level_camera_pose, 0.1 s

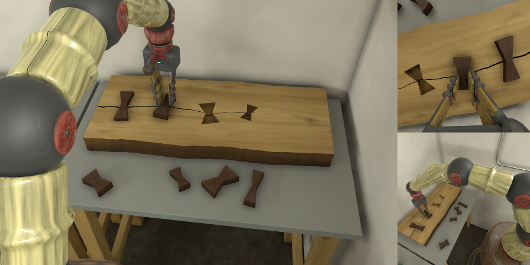R -113 782 884, -1 100 0, -95 0 31, 23. Base. Camera 1692, -1 73 69, 100 2 0
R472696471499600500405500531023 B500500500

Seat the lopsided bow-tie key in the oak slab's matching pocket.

R472698471499600500405500531000
